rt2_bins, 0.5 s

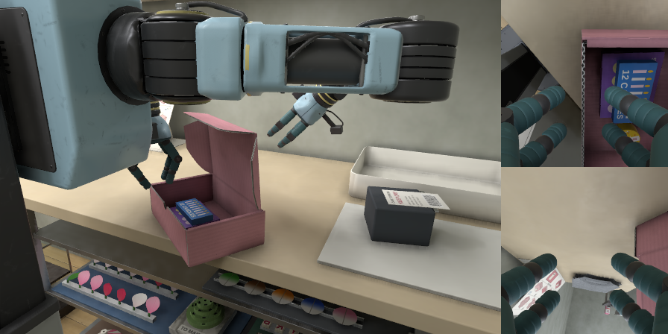R 501 -209 1028, 12 71 -69, -99 0 -17, 45, tips 18 -31 131, 19 30 131, -19 31 131, -19 -31 131. L 248 -17 960, -3 -10 -99, 83 -56 3, 32, tips 19 24 131, 19 -24 131, -19 -24 131, -19 24 131. Base. Camera -280 -494 1223, 85 40 -33, 43 -90 1

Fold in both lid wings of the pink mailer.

0 128 128 128 128 128 128 152 128 128 128 128 128 128 128 128 128 128 128 128 127 126 114 128 128 128 205 128 124 128 128 132 128 128 132 128 128 124 128 128 128 128
